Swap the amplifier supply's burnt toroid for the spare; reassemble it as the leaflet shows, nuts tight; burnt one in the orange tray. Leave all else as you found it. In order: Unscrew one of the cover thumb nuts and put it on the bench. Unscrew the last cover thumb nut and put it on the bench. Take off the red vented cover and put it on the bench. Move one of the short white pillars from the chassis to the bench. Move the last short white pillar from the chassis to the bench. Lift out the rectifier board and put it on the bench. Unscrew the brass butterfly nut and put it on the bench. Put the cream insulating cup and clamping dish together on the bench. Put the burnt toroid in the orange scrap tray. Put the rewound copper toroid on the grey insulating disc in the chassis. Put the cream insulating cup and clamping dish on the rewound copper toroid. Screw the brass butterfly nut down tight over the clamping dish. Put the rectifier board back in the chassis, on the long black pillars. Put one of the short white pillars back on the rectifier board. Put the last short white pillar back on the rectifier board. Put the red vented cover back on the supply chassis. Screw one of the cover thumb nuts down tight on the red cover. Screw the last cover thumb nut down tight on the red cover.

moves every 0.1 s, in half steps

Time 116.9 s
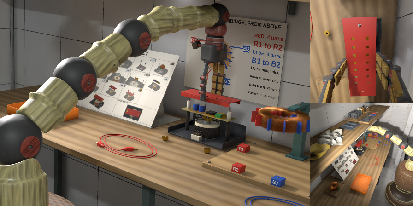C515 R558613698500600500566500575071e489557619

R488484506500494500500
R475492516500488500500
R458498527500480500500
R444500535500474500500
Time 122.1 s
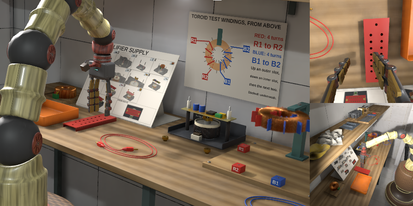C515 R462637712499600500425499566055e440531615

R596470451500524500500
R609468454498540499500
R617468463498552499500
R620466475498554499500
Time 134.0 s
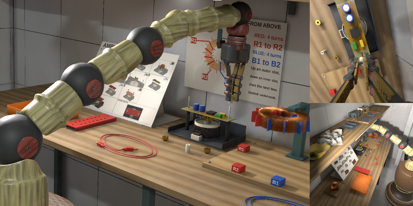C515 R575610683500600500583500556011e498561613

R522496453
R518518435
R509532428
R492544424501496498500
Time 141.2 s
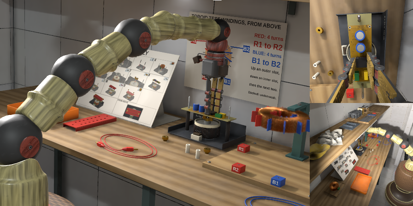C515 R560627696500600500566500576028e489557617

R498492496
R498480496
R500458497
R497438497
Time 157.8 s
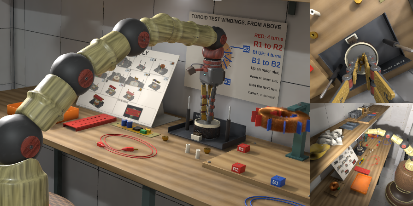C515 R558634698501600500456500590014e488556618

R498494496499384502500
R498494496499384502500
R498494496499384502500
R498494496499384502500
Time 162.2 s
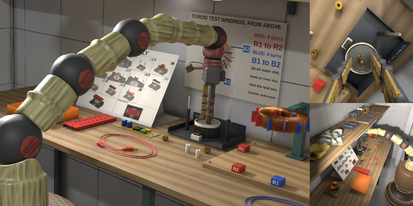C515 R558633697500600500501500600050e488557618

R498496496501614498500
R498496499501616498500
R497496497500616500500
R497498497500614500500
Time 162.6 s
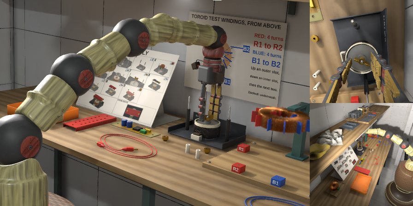C515 R558633697500600500580500560050e488557618

R500498497500614500500
R498496499501616498500
R500496497501616498500
R498496499501610498460
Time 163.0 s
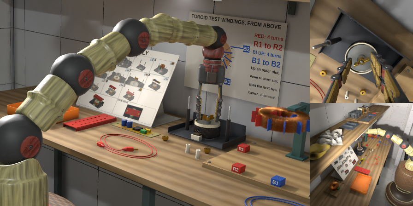C515 R558633698500600500599500483050e488557618

R500496497500586500460
R498498496500556500460
R498498496500526500500
R500496497500508500463
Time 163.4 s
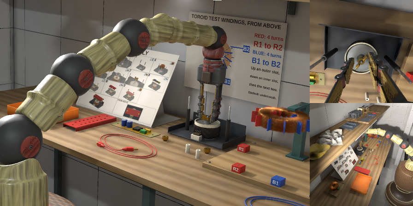C515 R558633698500600500587500450034e488557618

hold
hold
R494496498
hold
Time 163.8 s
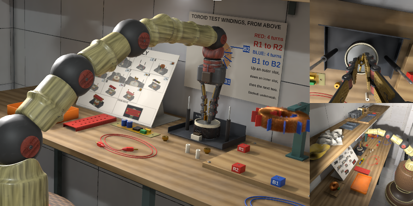C515 R558634698500600500587500450015e488557618

R498494496
hold
hold
R498494496500454500500
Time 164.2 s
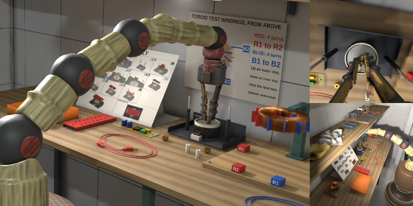C515 R558634698500600500588500452014e488557618

R498494496500410500500
R498494496500386500500
R498494496500386500500
R498494496500384500500
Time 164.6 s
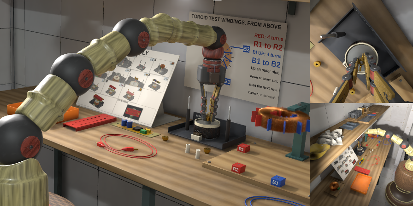C515 R558634698501600500598500519014e488557618

R498494496500384503500
R499494494499384502500
R499494494500384500500
R498494496500384500500
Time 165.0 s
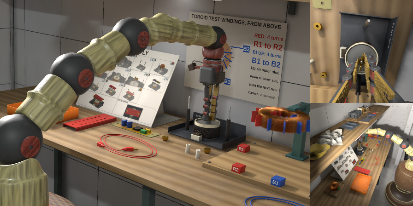C515 R558634698501600500544500590014e488556618

R498494496499384502500
R498494496499384502500
R498494496499386502500
R498494496499386502500
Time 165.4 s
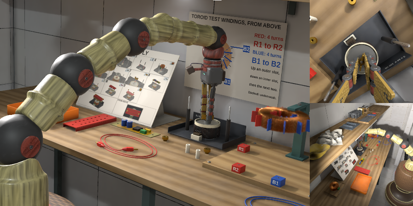C515 R558634698501600500465500594014e488556618

R499494494499384502500
R498494496499384502500
R498494496499384502500
R498494496499384502500
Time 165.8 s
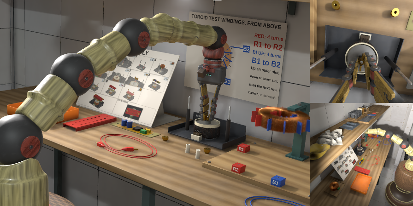C515 R558633698500600500408500539014e488556618

R498494496499384502500
R498494496499384502500
R498494496499384502500
R498494496499384502500
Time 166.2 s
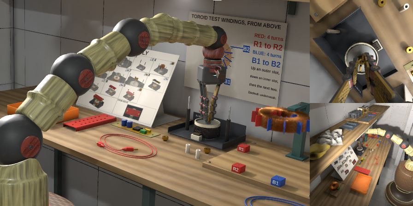C515 R558633698500600500409500459014e488557618

R498494496499384502500
R498494496500384500500
R498494496500386500500
R498494496500386500500
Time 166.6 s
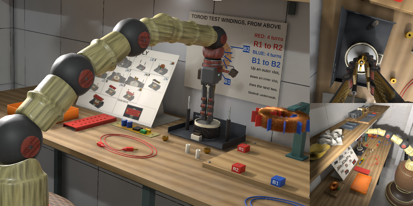C515 R558633698500600500467500406014e488557618

R498494496500384500500
R498494496500384500500
R498494496500388500536
R498494496500414500500
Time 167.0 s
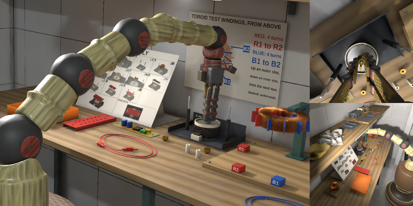C515 R558633698500600500544500410014e488557618

R498494496500444500500
R498494496500474500500
hold
hold
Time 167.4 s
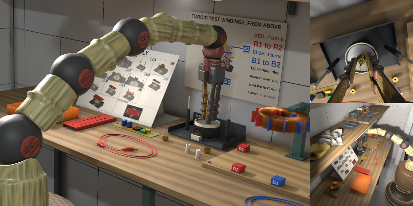C515 R558633698500600500559500419025e488556618

hold
hold
hold
hold
hold
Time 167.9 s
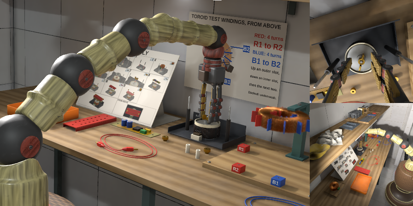C515 R558633698500600500559500419050e488557618

R500496497500544500500
R500496497500590500500
R500496497500614500500
R500496497500616500500
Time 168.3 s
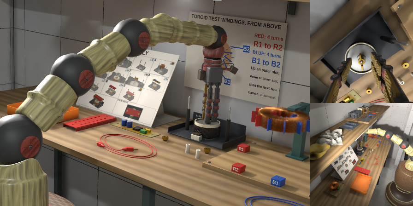C515 R558633698500600500513500401050e488557618

R500496497500616500500
R500498497498614499500
R500498497498614499500
R498498496501616498500
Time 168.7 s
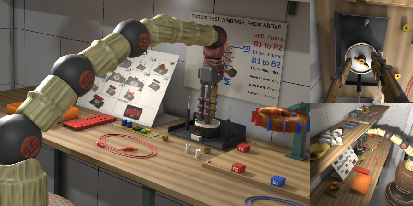C515 R558633698500600500445500417050e489558619

R498496496501616498500
R499494494500614500500
R500496497500614500500
R500498497500616500500
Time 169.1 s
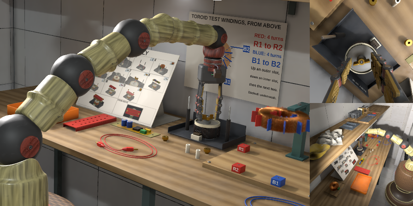C515 R559633698500600500400500494050e488557618

R498498496500616500500
R498496496500616500500
R498496496501614498500
R498496496501614498500
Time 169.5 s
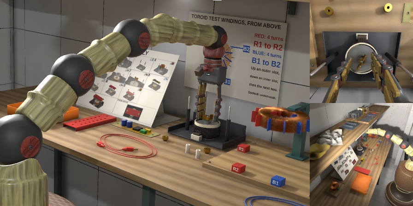C515 R558633698500600500421500561050e488557618

R498496496500616500500
R498496496500616500500
R498498496500614500500
R497496497500614500500
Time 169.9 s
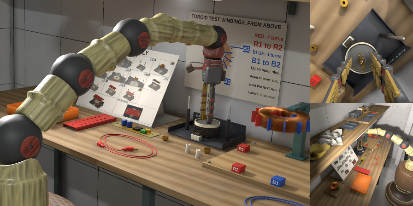C515 R558633697500600500500500600050e488557618

R497496497500616500500
R498496499501616498500
R500498497501616498500
R498496496500614500500
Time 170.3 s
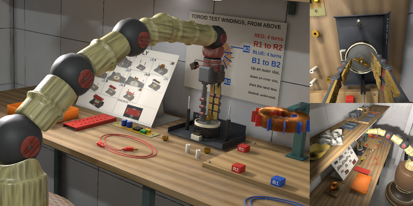C515 R558633698500600500573500568050e488557618

R498498496500614500500
R498496499500616500500
R498496499501616498500
R498496499501610498460
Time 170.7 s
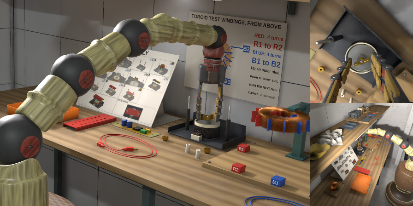C515 R558633698500600500600500493050e488557618

R498496496500584500460
R500496497500556500460
R500498497500528500500
R500498497500510500461
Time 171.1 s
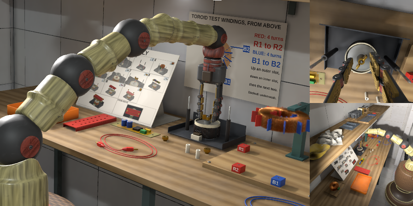C515 R558633698500600500587500450040e488557618

hold
hold
hold
hold
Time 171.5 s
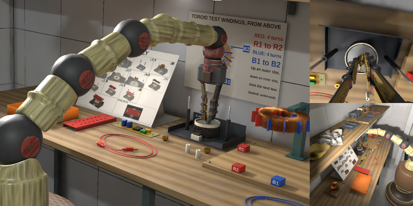C515 R558633698500600500586500450015e488557618

R498494496
hold
hold
R498494496500454500500
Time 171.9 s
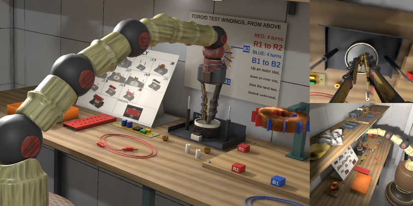C515 R558633698500600500587500450014e488557618

R498494496500408500500
R498494496500386500500
R498494496500384500500
R499494494502384501500
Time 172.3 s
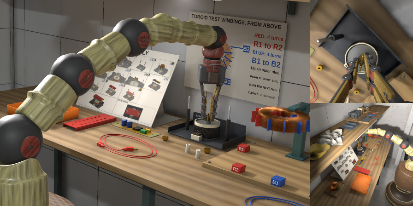C515 R558633698500600500598500519014e488557618

R499494494502384501500
R499494494500384500500
R499494494499384502500
R498494496499386502500
